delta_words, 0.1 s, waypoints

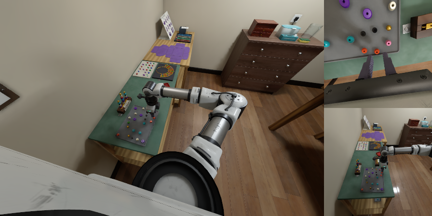R -57 601 424, 2 100 2, 22 -2 97, 25. Base. Camera 662, 0 79 62, 100 0 0

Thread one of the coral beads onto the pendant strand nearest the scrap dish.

R down 5 tipnear 1 cw 4 tipleft 1 open 1 B500500500
